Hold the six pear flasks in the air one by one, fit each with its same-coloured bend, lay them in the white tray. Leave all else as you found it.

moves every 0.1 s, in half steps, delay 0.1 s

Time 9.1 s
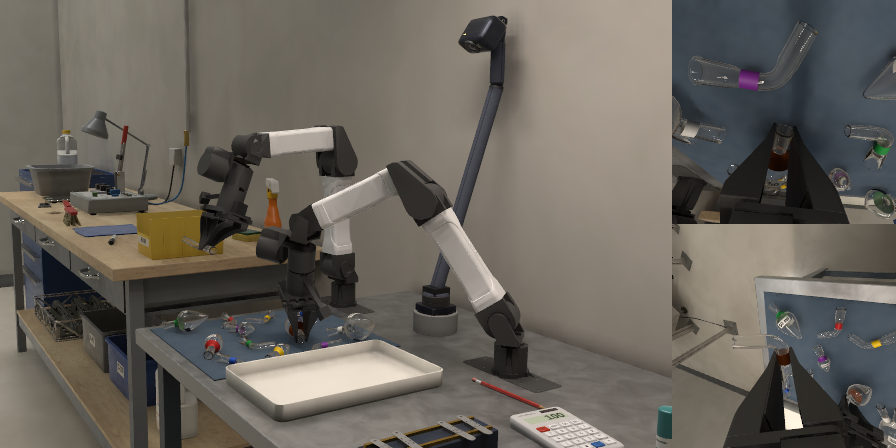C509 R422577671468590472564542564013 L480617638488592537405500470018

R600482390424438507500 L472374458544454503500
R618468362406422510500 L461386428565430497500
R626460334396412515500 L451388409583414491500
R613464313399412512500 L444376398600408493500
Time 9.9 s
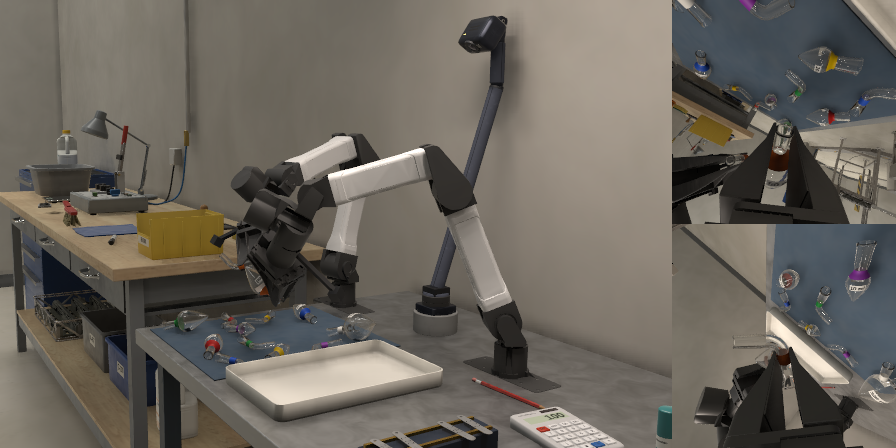C509 R450581640502554416531579552013 L469589612455564563441532426018

R606508336442440504500 L518376398610464506500
R624508356443442502500 L537394422589480509500
R635506376446442502500 L548412452568494513500
R638506404450446500500 L542432491544502513500
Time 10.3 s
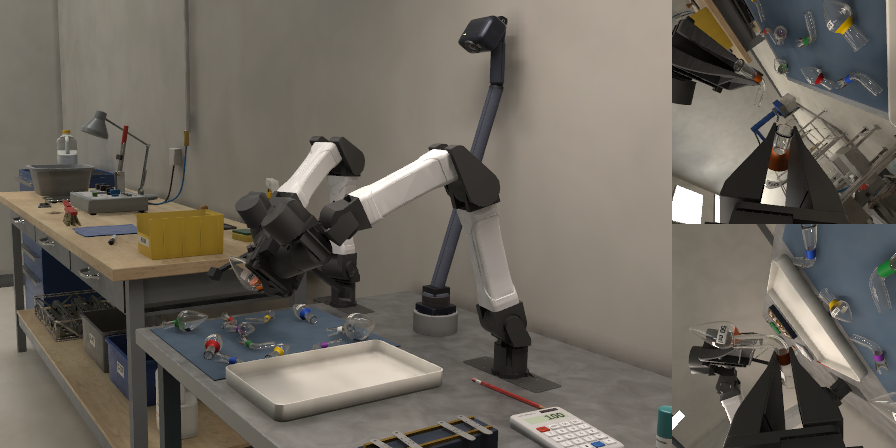C509 R464586616528534410518590540013 L469579593434530569465569437018

R634498424453450500500 L529452519525506513500
R617478439455456501500 L515462526
R596460445459462502500
R565460453470472501500 L506472518
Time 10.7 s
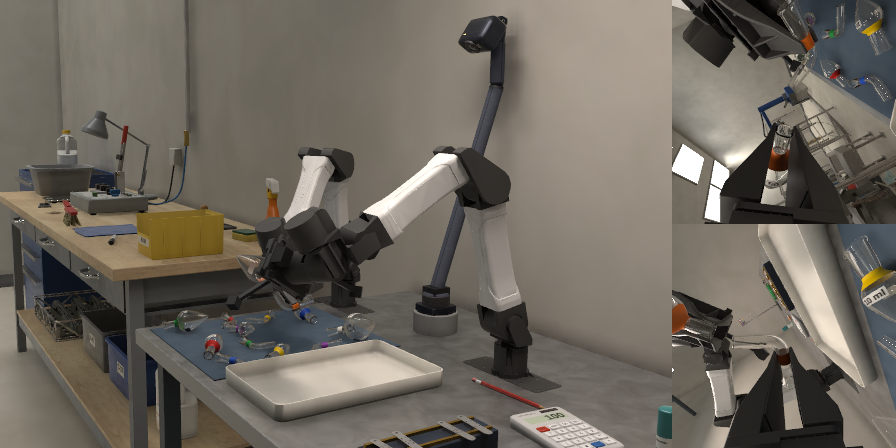C509 R483591603550518415511596527013 L473575591432516572466579450018

R541468461483480499500
R520474467 L508476515499504510500
hold
hold
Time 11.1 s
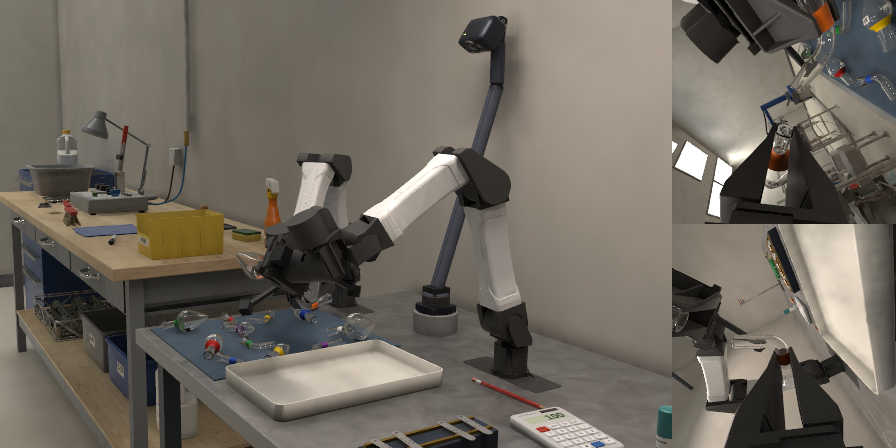C509 R491588598558511419509598519013 L473574591432515572464579451018

hold
hold
R509496492497494497500
hold
hold
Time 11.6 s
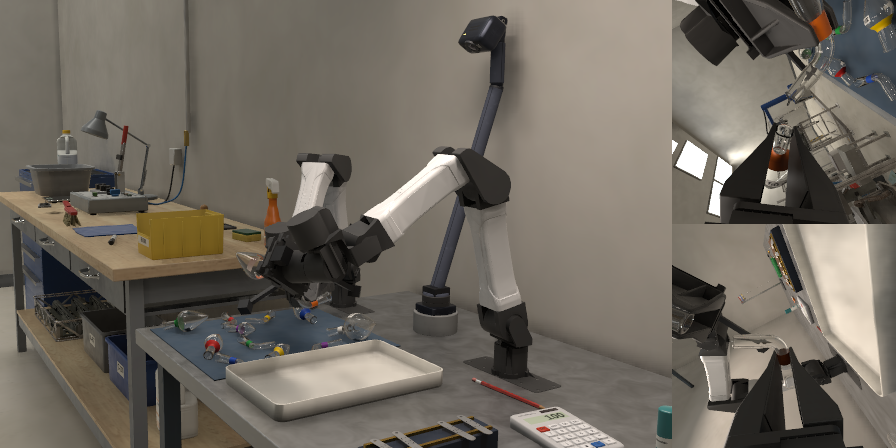C509 R491587597559510420510598519013 L473574591432514572464579451018

R492470491493496505500
R478448489488498511500
R469436487487500513500
R469434490487500513500
R475444495488498511500
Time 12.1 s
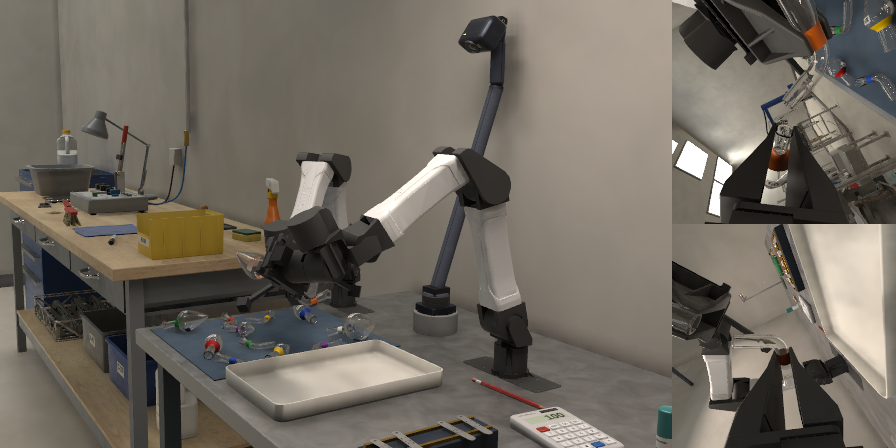C509 R489584596558509419508598517013 L473574591432514572464579451018

hold
R499462502492496506500
hold
hold
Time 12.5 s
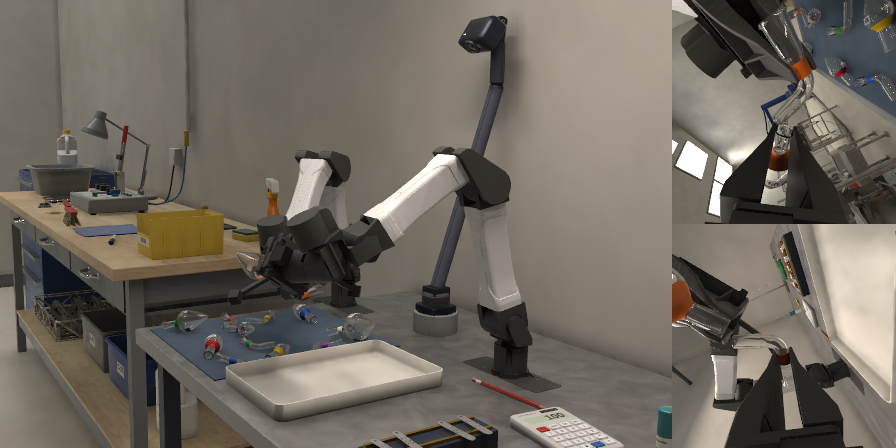C509 R486582595557509419505599515013 L473574591432514572464579451018

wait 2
R495476493496498499500
R487490484498498493500
R481498479
R475506477502498494500
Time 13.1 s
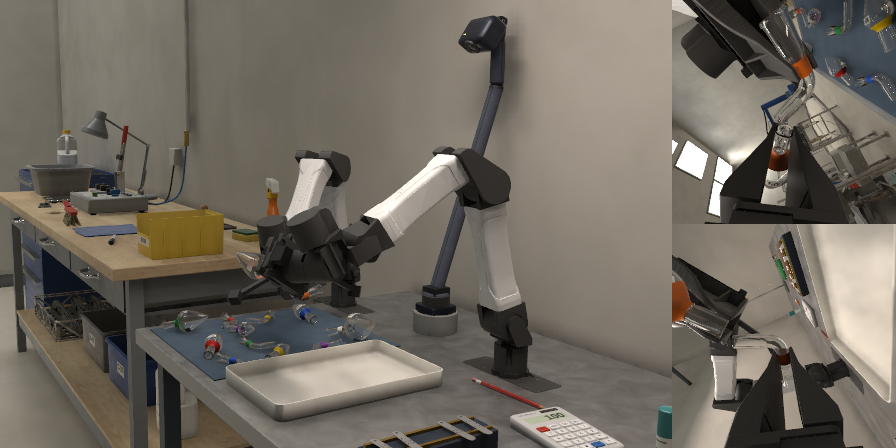C509 R486582595557510419506599516013 L473574591432514572464579451018

R474516478505498494500
R476512482508498491500
R482484487507496485500
R485458493508496478500
